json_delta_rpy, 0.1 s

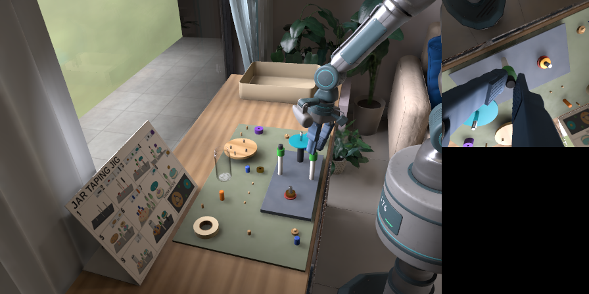R 392 -123 153, 18 10 -98, 85 49 20, 14. Base. Camera 677 841 856, 1 -82 -57, -100 4 -8

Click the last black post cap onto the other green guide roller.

{"arm": {"position": {"x": -0.2, "y": 0.3, "z": -4.5}, "grip": 0.08}}
